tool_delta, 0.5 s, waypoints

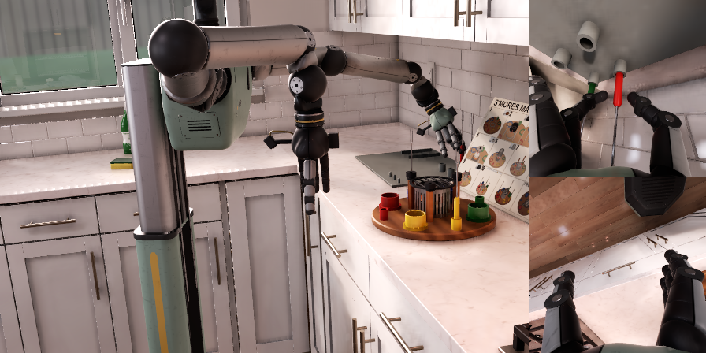R 75 380 1258, 0 100 0, 15 0 99, 126, tips 0 -75 145, 23 74 147, 0 74 147, -23 74 147. L 624 491 2070, 47 83 -31, 52 3 86, 28, tips 0 24 145, 23 -100 131, 0 -22 146, -23 -98 133. Base. Camera 573, -2 26 97, 100 7 0

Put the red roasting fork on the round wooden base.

R499500500500500500500t500500500i500500500m500500500r500500500 L500500501500500500486t500492500i500497498m500507500r500496496 B500500500
